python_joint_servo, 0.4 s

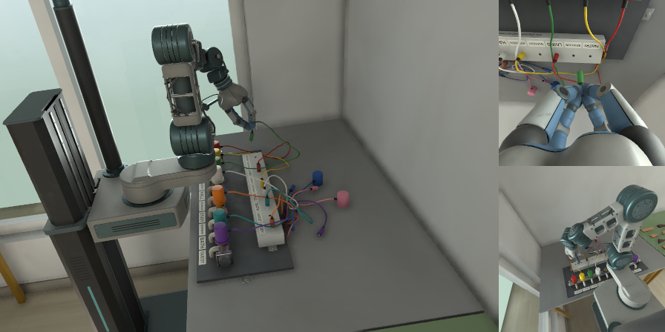R joints -1 -80 -10 133 38 49 6, 413 215 190, 40 -3 -91, 66 71 26, 0, tips 0 -8 160, 11 0 160, 0 11 159, -12 0 159. Torso joints 580. Base. Camera 291 -1046 782, 7 85 -52, 98 -14 -10
arm.servo_j([-0.010, -1.403, -0.182, 2.328, 0.657, 0.850, 0.102])
arm.gripper.move(0.000)
arm.move_thumb(0.000, -0.008, 0.160)
arm.move_index(0.011, 0.000, 0.160)
arm.move_middle(0.000, 0.011, 0.159)
arm.move_ring(-0.012, 0.000, 0.159)
torso.move(0.580)
base.move(0.000, 0.000, 0.000)

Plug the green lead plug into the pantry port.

arm.servo_j([0.473, -2.055, 0.315, 2.093, 0.785, 0.600, 0.332])
arm.move_thumb(0.000, 0.003, 0.154)
arm.move_index(-0.002, 0.000, 0.153)
arm.move_middle(0.000, -0.001, 0.153)
arm.move_ring(0.000, 0.000, 0.153)
torso.move(0.582)
